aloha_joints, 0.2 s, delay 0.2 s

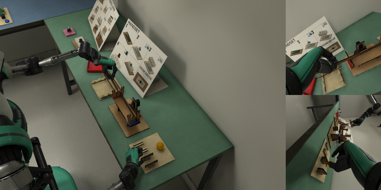R joints 8 50 -8 94 103 -47 -116, 535 -297 64, 74 9 -66, 1 99 15, 7, tips 15 31 124, 15 63 125, 7 43 74, -10 40 66, -21 39 60. L joints 52 31 -35 97 39 -84 39, 585 141 195, 0 -17 -98, -100 0 0, 0, tips 15 -40 124, 24 -54 126, 6 -55 125, -10 -42 56, -22 -42 51. Torso joints 325. Base. Camera 183 -857 1266, 35 56 -75, 87 -49 4
[0.915, 0.543, -0.612, 1.690, 0.682, -1.474, 0.679, 0.00, 0.015, -0.040, 0.124, 0.024, -0.054, 0.126, 0.006, -0.055, 0.125, -0.010, -0.042, 0.056, -0.022, -0.042, 0.051, 0.139, 0.880, -0.144, 1.633, 1.797, -0.821, -2.028, 0.08, 0.015, 0.031, 0.124, 0.015, 0.063, 0.125, 0.007, 0.043, 0.074, -0.010, 0.040, 0.066, -0.021, 0.039, 0.060, 0.325, 0.000, 0.000, 0.000]

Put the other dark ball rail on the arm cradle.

[1.004, 0.349, -0.745, 1.593, 0.569, -1.495, 0.802, 0.00, 0.016, -0.055, 0.119, 0.022, -0.046, 0.123, 0.006, -0.049, 0.122, -0.010, -0.043, 0.056, -0.022, -0.042, 0.051, 0.138, 0.878, -0.144, 1.630, 1.799, -0.822, -2.032, 0.08, 0.015, 0.031, 0.124, 0.015, 0.063, 0.125, 0.006, 0.043, 0.073, -0.010, 0.040, 0.066, -0.021, 0.039, 0.060, 0.326, 0.000, 0.000, 0.000]
